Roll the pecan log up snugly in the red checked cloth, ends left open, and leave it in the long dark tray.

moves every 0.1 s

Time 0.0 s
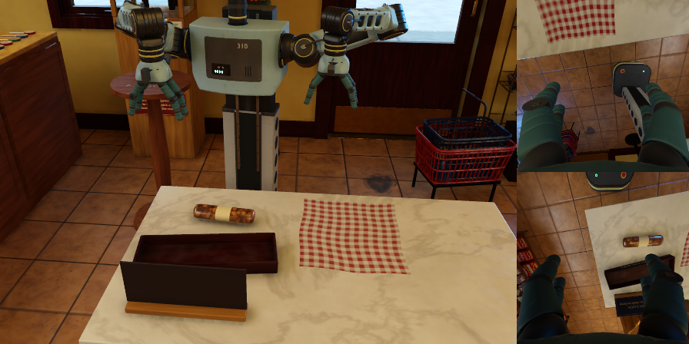C529 R437614531500600500597500476112t519434631i519566631m481566631r481434631e410572602 L553620566500600500403500524112t519566631i519434631m481434631r481566631e603578622

R499500502 L499499502
B501502500
B503508501
L500500501 B507516503
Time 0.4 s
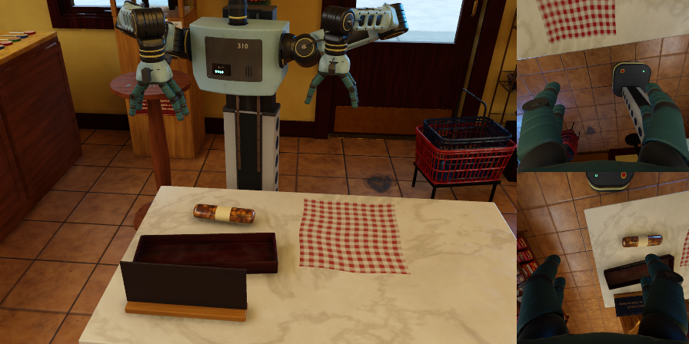C529 R438614530500600500597500476112t519434631i519566631m481566631r481434631e412572601 L554620565500600500403500524112t519566631i519434631m481434631r481566631e604578622

B510525504
B513533505
B516540506
B519545507
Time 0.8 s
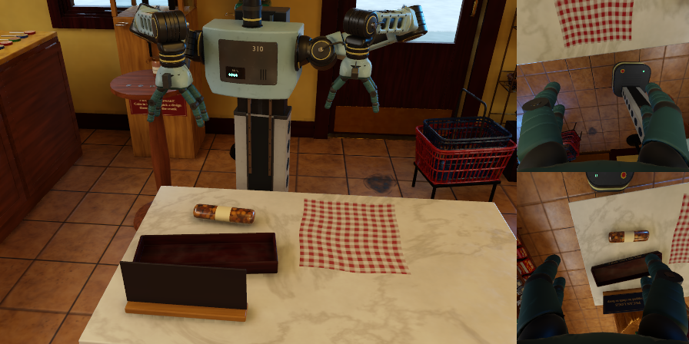C529 R454614519500600500598500478112t519434631i519566631m481566631r481434631e424572591 L569620556500600500403500522112t519566631i519434631m481434631r481566631e616578615

B521550508
R500499501 B523555508
B524559509
B525561509
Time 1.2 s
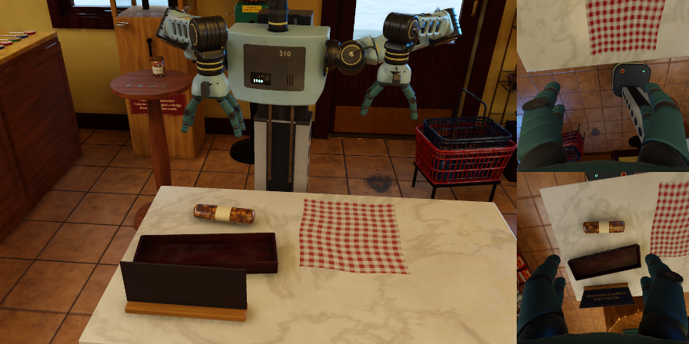C529 R478614503500600500598500480112t519434631i519566631m481566631r481434631e446572575 L593620543500600500402500520112t519566631i519434631m481434631r481566631e637578604

B525562510
B525563509
B525562509
B525559509
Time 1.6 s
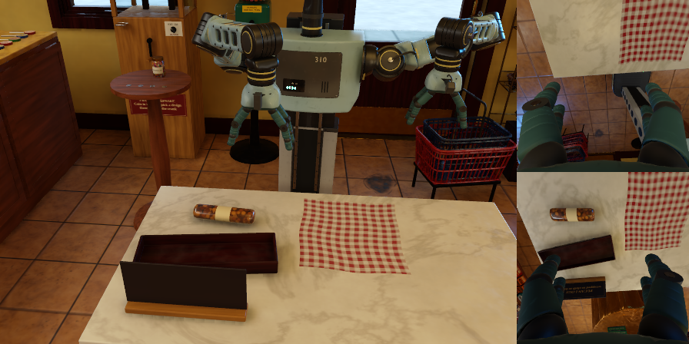C529 R507614486500600500599500483112t519434631i519566631m481566631r481434631e472572558 L620620530500600500401500517112t519566631i519434631m481434631r481566631e662578591

B523555509
B521551508
B519546507
B517540506
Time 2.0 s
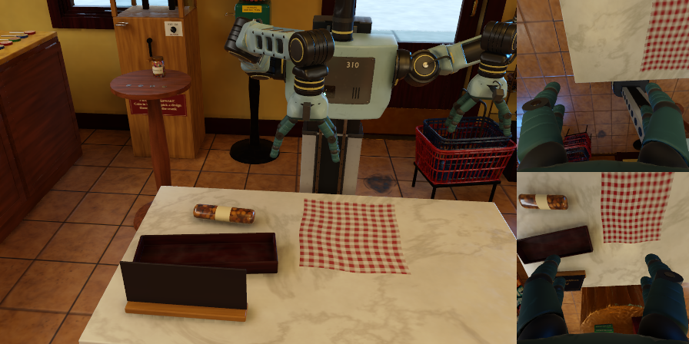C529 R529614473500600500599500485112t519434631i519566631m481566631r481434631e493572543 L641620519500600500401500515112t519566631i519434631m481434631r481566631e683578581

B514533505
B510526504
B507518503
B504510501
